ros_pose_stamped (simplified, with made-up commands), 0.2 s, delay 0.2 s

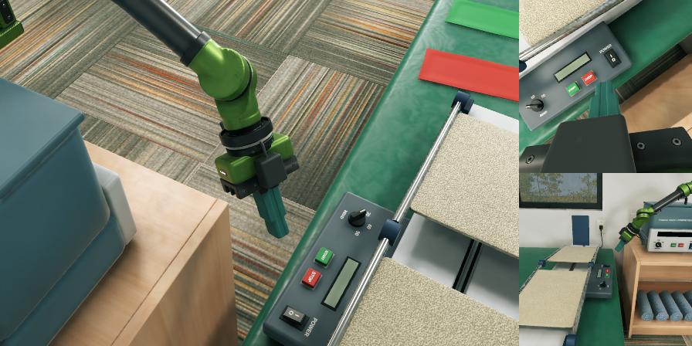R 613 70 178, 47 -26 -84, -46 -89 2, 0. Camera 774 -291 779, -29 56 -77, 88 47 0
pose: {position: {x: 0.6127, y: 0.0703, z: 0.1776}, orientation: {x: 0.934, y: -0.226, z: 0.269, w: 0.074}}
gripper: {position: 0.0000}

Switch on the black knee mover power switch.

pose: {position: {x: 0.6612, y: 0.0322, z: 0.1213}, orientation: {x: 0.903, y: -0.245, z: 0.340, w: 0.096}}
gripper: {position: 0.0003}
